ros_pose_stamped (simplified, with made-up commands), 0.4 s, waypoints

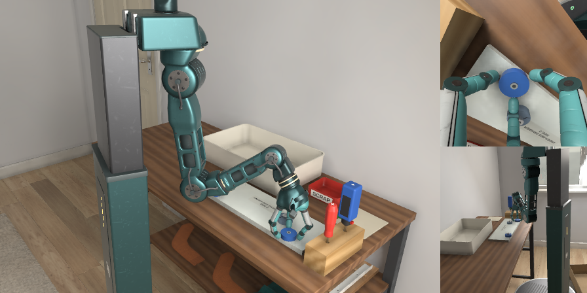R 357 -225 820, 0 0 -100, -44 90 0, 55, tips 0 -35 152, 32 18 153, -31 18 152. Base. Camera -271 -1046 1548, 39 83 -41, 90 -43 1
pose: {position: {x: 0.3567, y: -0.2251, z: 0.8201}, orientation: {x: -0.228, y: 0.974, z: 0.000, w: 0.001}}
gripper: {position: 0.0552}
thumb: {thumb_x: 0.0000, thumb_y: -0.0352, thumb_z: 0.1523}
index: {index_x: 0.0319, index_y: 0.0184, index_z: 0.1527}
middle: {middle_x: -0.0310, middle_y: 0.0179, middle_z: 0.1522}
base: {forward: 0.0000, left: 0.0000, turn_left: 0.000}

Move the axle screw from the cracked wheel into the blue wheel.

pose: {position: {x: 0.3663, y: -0.2069, z: 0.8545}, orientation: {x: -0.229, y: 0.973, z: 0.000, w: 0.001}}
gripper: {position: 0.0625}
thumb: {thumb_x: 0.0000, thumb_y: -0.0394, thumb_z: 0.1523}
index: {index_x: 0.0344, index_y: 0.0200, index_z: 0.1526}
middle: {middle_x: -0.0340, middle_y: 0.0194, middle_z: 0.1522}
